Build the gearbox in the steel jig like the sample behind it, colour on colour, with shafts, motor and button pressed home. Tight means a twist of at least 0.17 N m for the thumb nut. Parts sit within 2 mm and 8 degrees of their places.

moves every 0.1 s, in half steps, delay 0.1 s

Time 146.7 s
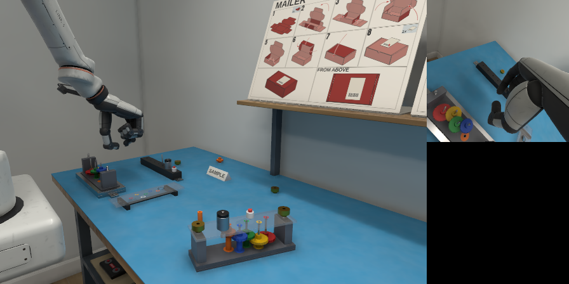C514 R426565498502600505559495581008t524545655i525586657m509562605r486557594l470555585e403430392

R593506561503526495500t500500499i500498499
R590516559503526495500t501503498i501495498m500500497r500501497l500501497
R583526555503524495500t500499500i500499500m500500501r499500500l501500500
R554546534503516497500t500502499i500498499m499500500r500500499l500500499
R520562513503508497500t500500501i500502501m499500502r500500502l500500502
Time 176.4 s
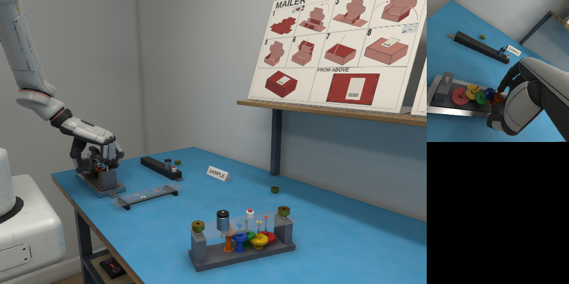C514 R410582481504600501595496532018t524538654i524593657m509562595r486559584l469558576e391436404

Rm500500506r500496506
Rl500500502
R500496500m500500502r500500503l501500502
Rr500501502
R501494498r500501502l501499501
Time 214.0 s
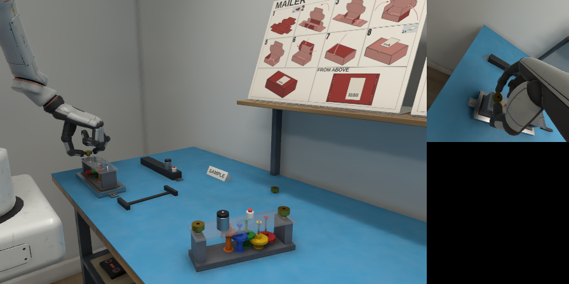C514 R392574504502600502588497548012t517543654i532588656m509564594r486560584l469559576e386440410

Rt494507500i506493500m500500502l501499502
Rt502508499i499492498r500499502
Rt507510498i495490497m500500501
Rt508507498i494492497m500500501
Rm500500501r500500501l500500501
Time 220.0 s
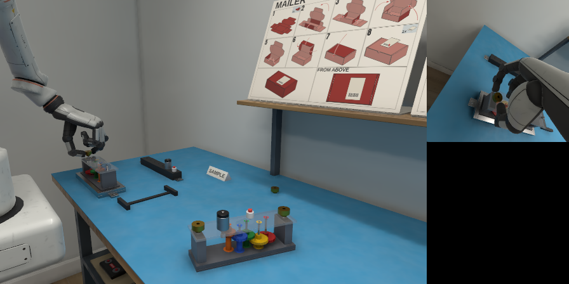C514 R392574505502600502588497548006t509547655i540584657m509563598r486559588l469558579e386440411

Rt506509498i495490497
Rt507509498i494491497
Rt508506498i495493497
Rt508505498i495494496
Rt509505497i495494496
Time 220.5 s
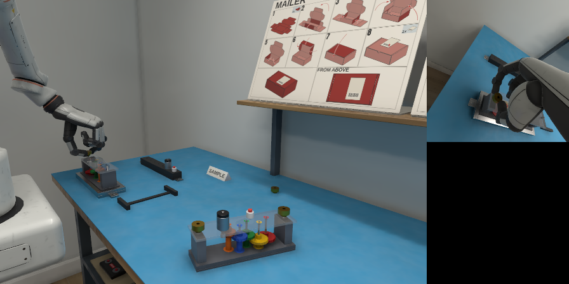C514 R392574505502600502588497548000t511551655i538580657m509563598r486559588l469558579e386440411

Rt509505497i494495496
Rt510506497i493495496
Rt511506497i494494496
Rt510507496i495493496
Rt509508496i496493496
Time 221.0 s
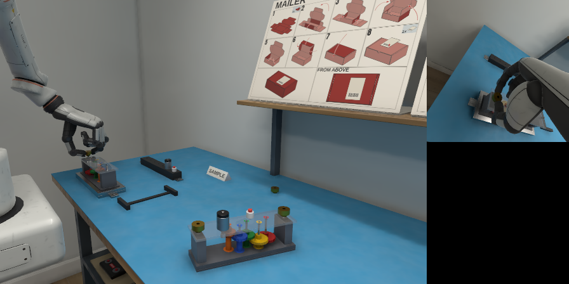C514 R392574504502600502588497548006t519547655i529584657m509563598r486559588l469558579e386440410

Rt507509496
Rt503499500i499503500
Rt502496500i500505500
Rt500496500i501505500
Rt494498500i506502500
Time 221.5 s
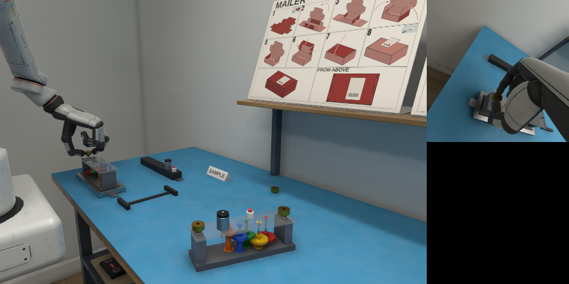C514 R392574505502600502588497548011t525543655i525588657m509563598r486559588l469558579e386440410

Rt488502500i512498500
Rt485506500i513494500
Rt490507500i509493500
Rt497508499i502493499
Rt504509498i496491497
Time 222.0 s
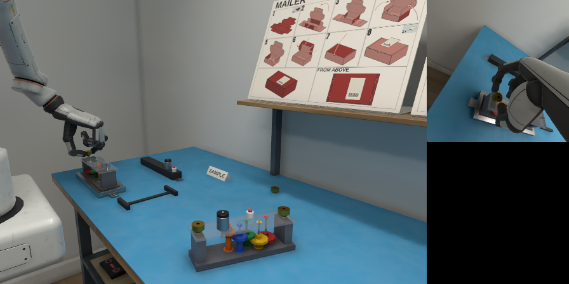C514 R392574505502600502588497548004t508548655i541583657m509563598r486559588l469558579e386440411

Rt507510497i494490496
Rt508506499i495493497
Ri495494497
Rt508505498
Rt509505497i494495496
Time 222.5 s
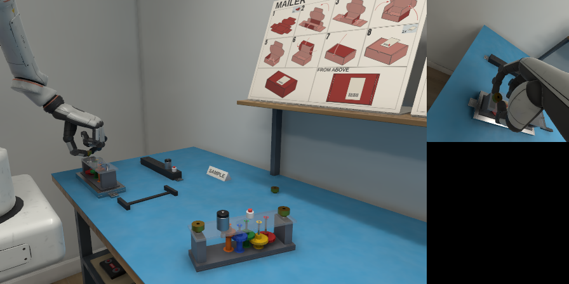C514 R392574505502600502588497548000t511551655i537580657m509563598r486559588l469558579e386440411

Rt510505497i493495496
Rt511505497
Rt511507496i495494496
Rt510508496i496493496
Rt509509496
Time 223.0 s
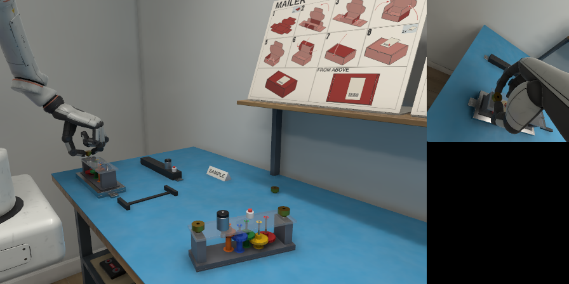C514 R392574504502600502588497548006t520546655i529584657m509563598r486559588l469558579e386440410

Rt504499500i497501500
Rt502496500i499504500
Rt501496499i500505499
Rt497498499i504503499
Rt490501500i509500500
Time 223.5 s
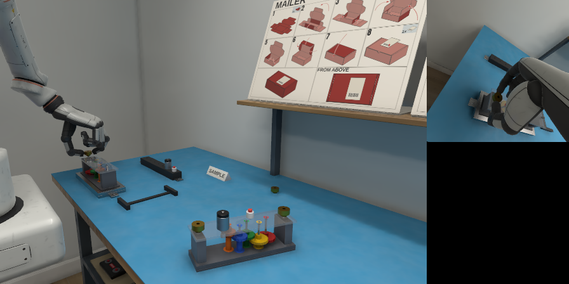C514 R392574505502600502588497548013t524542654i526589656m509563598r486559588l469558579e386440411

Rt486505500i513495500
Rt487507500i511494500
Rt494507500i505493500
Rt502508499i499492498
Rt507510498i495490497
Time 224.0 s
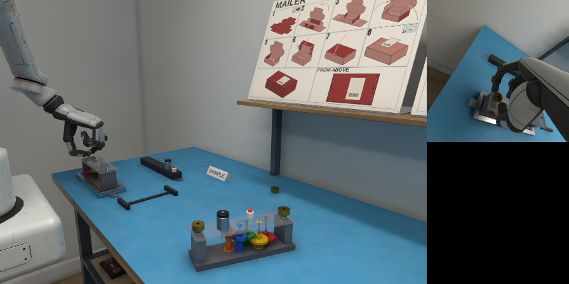C514 R392574505502600502588497548002t508549654i541582657m509563598r486559588l469558579e386440411

Rt508507498i494492497
hold
Rt508505498i495494497
R501500498t509505497i495494496
Rt510505497i494495496
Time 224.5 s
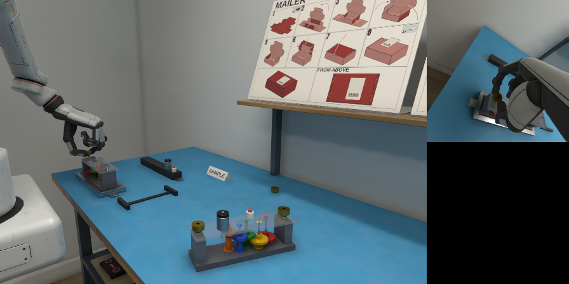C514 R392574505502600502588497548000t512551655i537580657m509563598r486559588l469558579e386440411

Rt511506497i493495496
Rt511507497i493494496
Rt511508496i495493496
Rt509508496i497492496
Rt504499499i497501499
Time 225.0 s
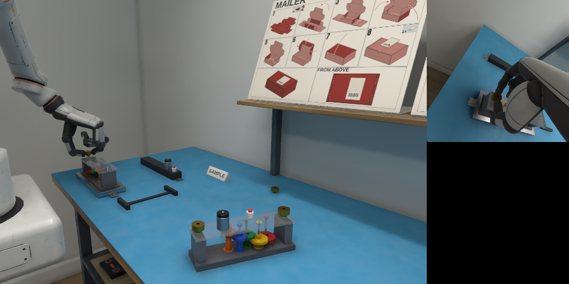C514 R392574504502600502588497548006t521546655i527584657m509563598r486559588l469558579e386440410

Rt503497500i499503500
Rt502496500i500505500
Rt499497500i502504500
Rt493500500i507501500
Rt487503500i512497500
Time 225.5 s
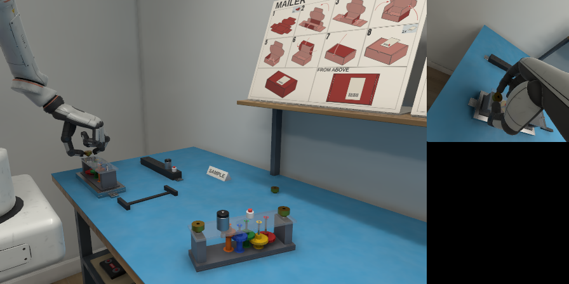C514 R392574505502600502588497548014t523542655i527590657m509563598r486559588l469558579e386440411

Rt486507500i513493500
Rt491507500i508493500
Rt499508499i501493499
Rt505509498i495491497
Rt507510497i493490496
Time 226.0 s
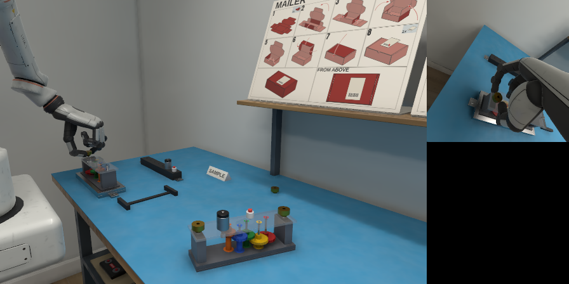C514 R392574505502600502588497548000t509551654i540581657m509563598r486559588l469558579e386440411

Rt508506498i495493496
Ri495493496
Rt509505498i495494496
Rt510505497i494494496
Rt510505497i493494496
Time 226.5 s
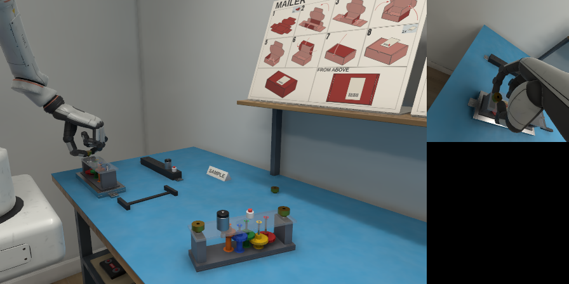C514 R392574505502600502588497548001t512550655i537581657m509563598r486559588l469558579e386440411

Rt511506497i493494496
Rt511507496i494493495
Rt510508496i496493496
Rt508508496
Rt503498500i498502500
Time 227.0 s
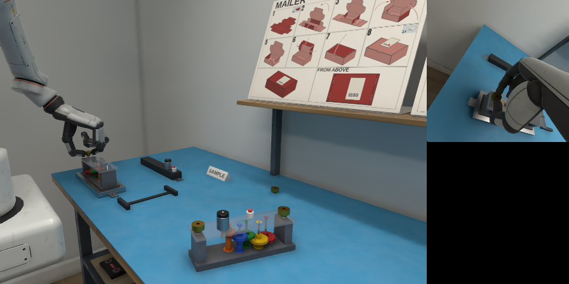C514 R392575504502600502588497548006t522547655i526584657m509563598r486559588l469558579e386440410

Rt502495500i499505500
Rt501495500i501505500
Rt496498500i505503500
Rt489502500i510499500
Rt485506500i513495500
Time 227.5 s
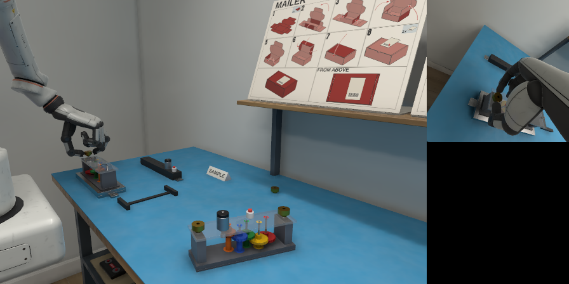C514 R392574505502600502588497548014t521542655i529589657m509563598r486559588l469558579e386440411

Rt488507500i510494500
Rt496507499i504493499
Rt504508499i498491498
Rt507510498i494490497
Rt508507499
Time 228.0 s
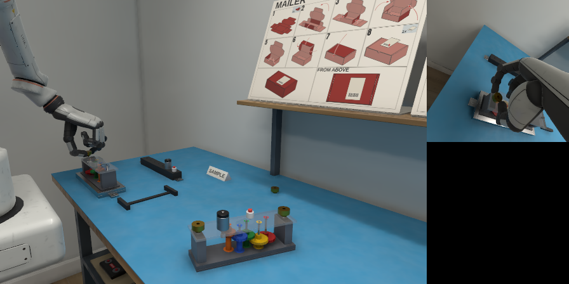C514 R392574505502600502588497548000t510551654i540580656m509563598r486559588l469558579e386440411

Rt508506498
Rt508505497i495494496
Rt509505497i494494496
Rt510505497i493494496
Rt511506497i494494496
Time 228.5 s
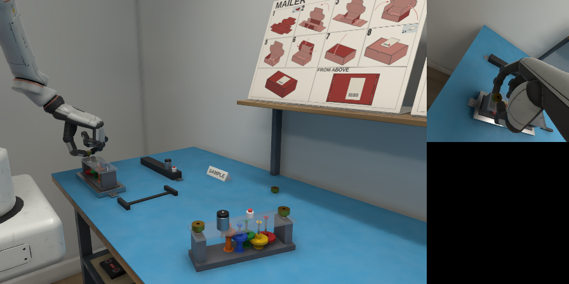C514 R392574505502600502588497548002t513549655i535582657m509563598r486559588l469558579e386440411

Rt511507496i494493495
Rt510508496i495493496
Rt509509496
Rt504500499i498501499
Rt502497499i499504499
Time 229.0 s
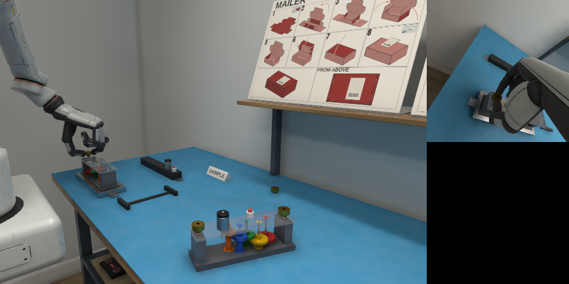C514 R392574504502600502588497548007t523546655i526585657m509563598r486559588l469558579e386440410

Rt501496499i500505499
Rt498497500i503503500
Rt491500500i508500500
Rt487504500i513496500
Rt486507500i512493500
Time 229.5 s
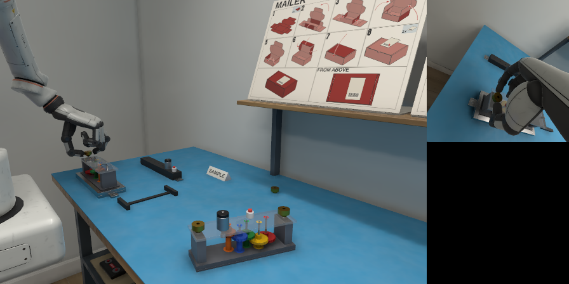C514 R392574505502600502588497548013t518542654i532589656m509563598r486559588l469558579e386440411

Rt493507500i507493500
Rt500508499i499492499
Rt506510498i495491497
Rt507509498i494491497
Rt508506499i495493497
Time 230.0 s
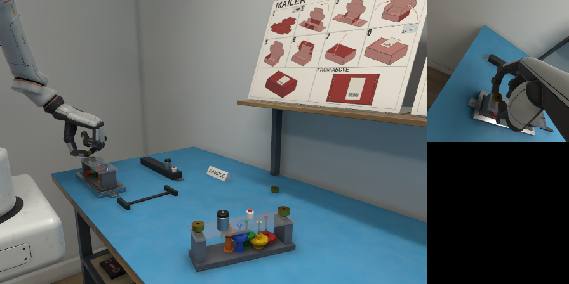C514 R392574505502600502588497548000t510552654i539579656m509563598r486559588l469558579e386440411

Rt508505498i495494497
Rt509504497i494494496
Rt510505497i494495496
Rt510505497i493495496
Rt510507497i494494496
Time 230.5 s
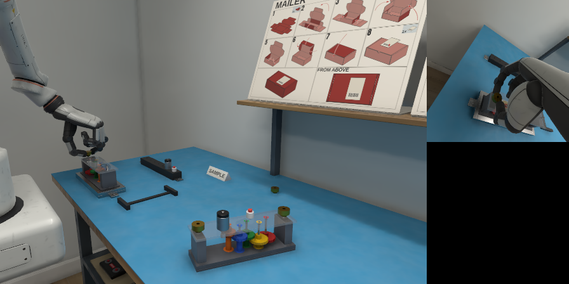C514 R392574504502600502588497548003t515548655i534582657m509563598r486559588l469558579e386440411

Rt510508496i495493496
Rt509509496i496493496
Rt508509496
Rt503498499i499502499
Rt501496500i500505500
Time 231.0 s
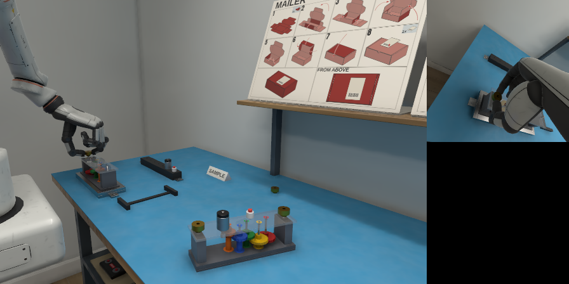C514 R392574504502600502588497548007t524546655i525585657m509563598r486559588l469558579e386440410

Rt500496500i502505500
Rt494499500i506502500
Rt488502500i511498500
Rt486506500i513494500
Rt490507500i509493500
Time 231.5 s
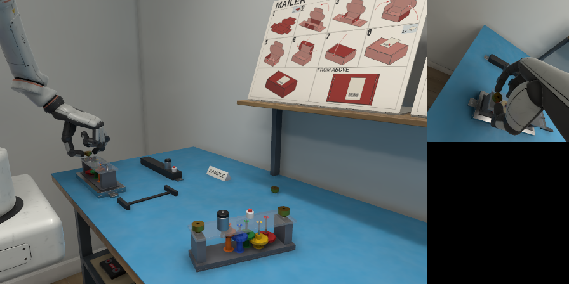C514 R392574505502600502588497548011t515543655i535588657m509563598r486559588l469558579e386440411

Rt497508500i502493499
Rt504509498i496492497
Rt507510497i494491496
Rt508506498
hold
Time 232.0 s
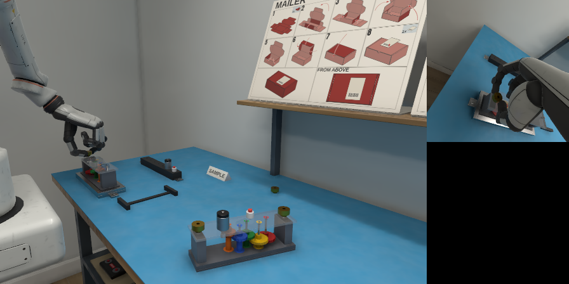C514 R392574505502600502588497548000t510552654i538580656m509563598r486559588l469558579e386440411

Rt508505498i495494497
Rt509504497i494494496
Rt510504497i493495496
Rt511505497i493494496
Rt511507496i494494496
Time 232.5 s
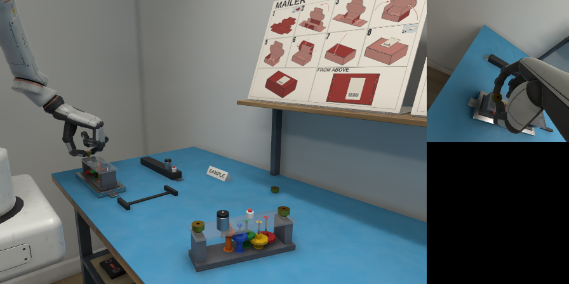C514 R392574504502600502588497548004t515548655i533583657m509563598r486559588l469558579e386440411

Rt510508496i495493496
Rt509509496
Rt503499500i498502500
Rt502496500i500505500
Rt501496500
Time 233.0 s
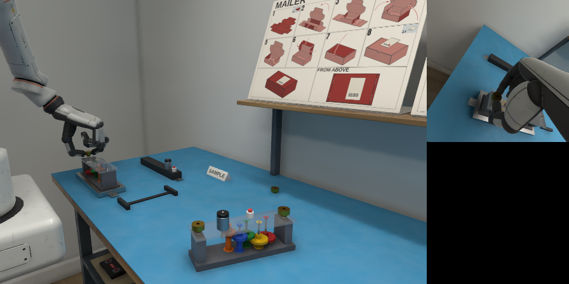C514 R392575504502600502588497548009t524545655i525585657m509563598r486559588l469558579e386440410

Rt497498500i504503500
Rt490501500i509500500
R501500498t485505500i513496500
Rt487507500i511494500
Rt494507499i505493499
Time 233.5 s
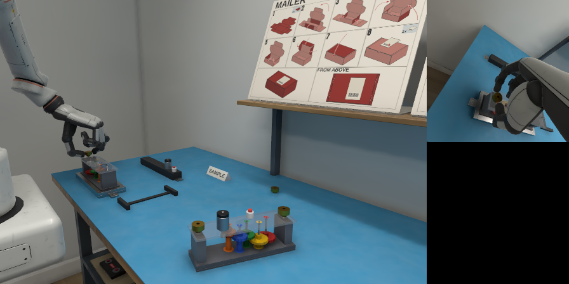C514 R392575505502600502588497548009t511545655i537586657m509563598r486559588l469558579e386440411

Rt502508498i499492498
Rt507510498i495490497
Rt508507499i494492497
Rt508506499
Rt508505498
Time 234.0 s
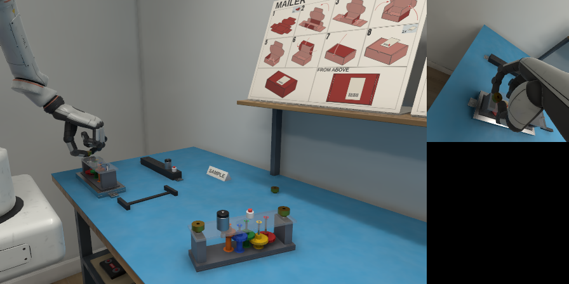C514 R392575505502600502588497548000t510552655i538580657m509563598r486559588l469558579e386440411

Rt509505497i495494496
Rt510505497i494494496
Rt511505497i493494496
Rt511506497i494494496
Rt511507496i495493496
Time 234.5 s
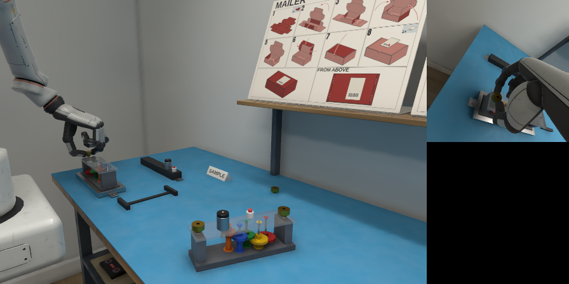C514 R392575504502600502588497548004t517548655i531583657m509563598r486559588l469558579e386440411

Ri496493496
Rt505499500i497501500
Rt503497500i499504500
Rt502495500i500505500
Rt499497499i502504499
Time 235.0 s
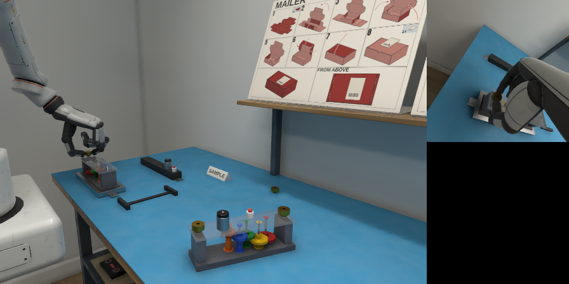C514 R392575504502600502588497548010t524544655i525587657m509563598r486559588l469558579e386440411

Rt493500500i507501500
Rt487503500i512497500
Rt486506500i513494500
Rt491507500i508493500
Rt499508499i501493499
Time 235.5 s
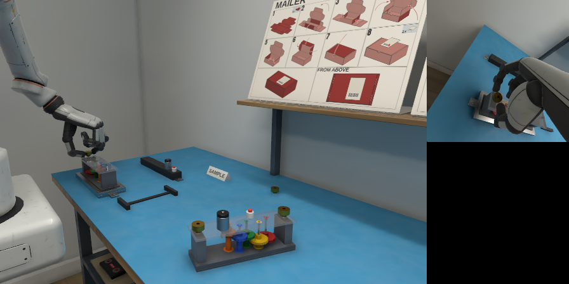C514 R392575505502600502588497548007t509546655i540585657m509563598r486559588l469558579e386440411

Rt505510498i495491497
Rt508510497i494490496
Rt508506499i495492497
Rt508505498i495493496
Rt509505498i494494496
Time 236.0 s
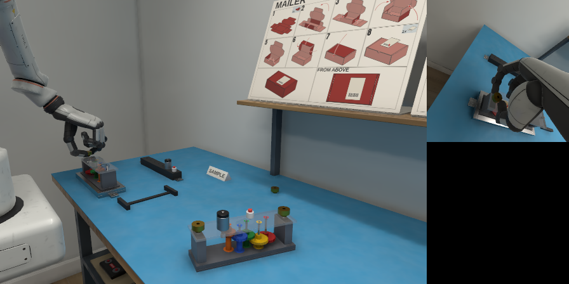C514 R392575504502600502588497548000t511552655i539580657m509563598r486559588l469558579e386440411

Rt509505497i493494496
Rt510505497i493494496
Rt511506496i494494495
Rt511507496i495493495
Rt510508496i496493496
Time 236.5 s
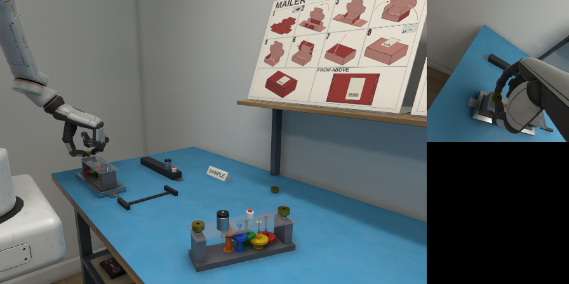C514 R392575504502600502588497548005t518547655i530584657m509563598r486559588l469558579e386440411

Rt508509496
Rt503499500i498502500
Rt501496500i499505500
Rt500496500i500505500
Rt496498500i505502500
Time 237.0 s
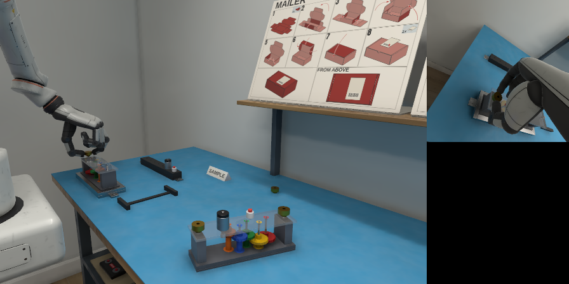C514 R392575505502600502588497548011t524543655i525588657m509563598r486559588l469558579e386440411

Rt490501500i511498500
Rt486505500i514494500
Rt488507500i511494500
Rt495507499i503493499
Rt503509498i497492497
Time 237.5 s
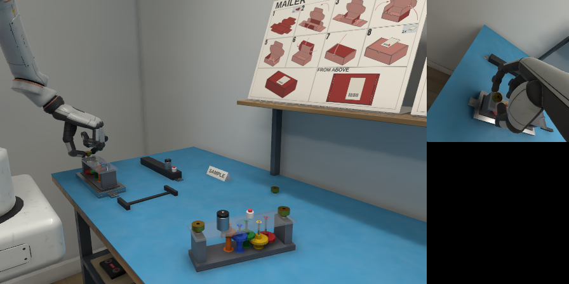C514 R392575505502600502588497548005t508548655i541584657m509563598r486559588l469558579e386440411

Rt507510497i494490496
Rt508507499
Ri495494497
Rt508505498i494494497
Rt509505497i494494496
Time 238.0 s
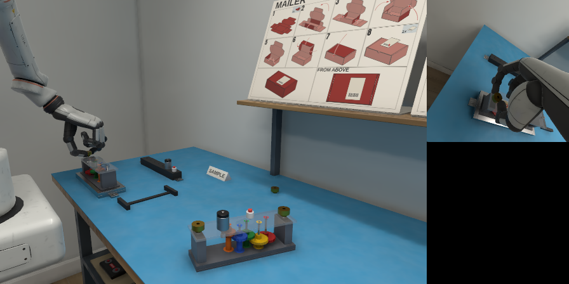C514 R392575505502600502588497548000t511551655i538580657m509563598r486559588l469558579e386440411

Rt510505497i494494496
Rt511506496i494494496
Rt511507496i494494496
Rt510508496i495493496
Rt509509496i497493496
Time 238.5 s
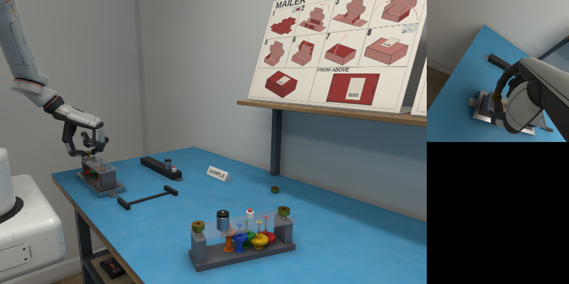C514 R392575504502600502588497548006t520546655i529584657m509563598r486559588l469558579e386440411

Rt504500500i498501500
Rt502497500i499504500
Rt501496500i499505500
Rt498497499i503503499
Rt491500500i508500500
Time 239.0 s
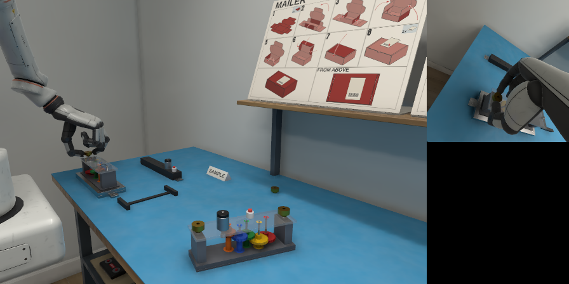C514 R392575505502600502588497548013t524542655i525589657m509563598r486559588l469558579e386440411

Rt486504500i513496500
Rt486507500i512494500
Rt493507499i507494499
Rt501508499i500493498
Rt506510498i495491497
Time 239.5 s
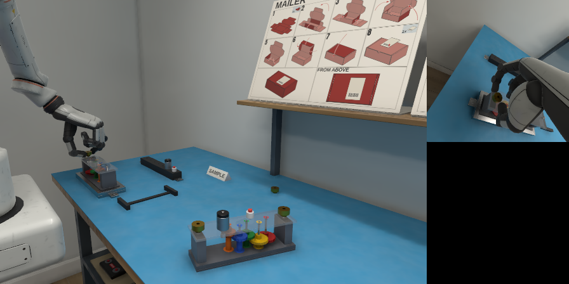C514 R392575505502600502588497548003t508549654i541582656m509563598r486559588l469558579e386440411

Rt507510498i494491497
Rt507506499
Rt508505498i495494497
Rt508504497i494494496
Rt510504497i494495496
